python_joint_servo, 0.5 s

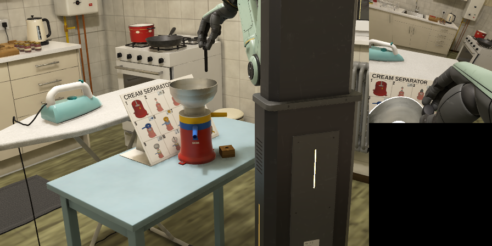R joints 4 8 136 28 -109 6, 501 102 444, -9 33 -94, 97 25 0, 16, tips 19 37 149, 31 71 150, 8 73 149, -14 51 68. Torso joints 824. Base. Camera -1189 544 723, 93 -19 -32, -22 -98 -5
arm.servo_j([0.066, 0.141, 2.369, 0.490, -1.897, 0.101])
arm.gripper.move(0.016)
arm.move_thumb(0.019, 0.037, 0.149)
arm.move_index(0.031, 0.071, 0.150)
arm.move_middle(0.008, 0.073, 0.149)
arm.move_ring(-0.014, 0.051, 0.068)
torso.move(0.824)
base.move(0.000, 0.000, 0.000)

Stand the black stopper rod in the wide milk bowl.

arm.servo_j([-0.104, 0.060, 2.376, 0.386, -1.786, 0.170])
arm.gripper.move(0.001)
arm.move_thumb(0.020, 0.043, 0.147)
arm.move_index(0.030, 0.068, 0.149)
arm.move_middle(0.008, 0.071, 0.149)
